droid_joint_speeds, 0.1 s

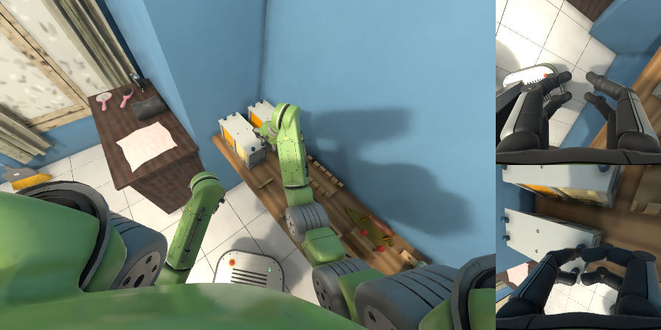R joints -21 9 45 72 142 121 -77, 609 22 993, 41 22 -88, -45 -80 -41, 0, tips 0 3 146, 18 11 108, -18 11 108, -18 -11 108. L joints -11 -53 55 112 36 -128 -141, 336 191 884, 22 12 -97, 94 -27 18, 20, tips 19 18 147, 18 -18 147, -18 -18 147, -18 18 146. Torso joints 718. Base. Camera 103 13 1552, 54 9 -84, 17 -99 0

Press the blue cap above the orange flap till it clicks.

[0.00, 0.01, -0.01, -0.01, 0.01, -0.01, 0.01, 1.00, 0.002, -0.005, 0.013, 0.000, 0.000, 0.000, 0.000, 0.000, 0.000, 0.000, 0.000, 0.000, 0.01, 0.01, 0.00, -0.01, 0.00, 0.00, -0.01, 0.83, 0.000, 0.000, 0.000, 0.000, 0.000, 0.000, 0.000, 0.000, 0.000, 0.000, 0.000, 0.000, 0.001, 0.000, 0.000, 0.00]
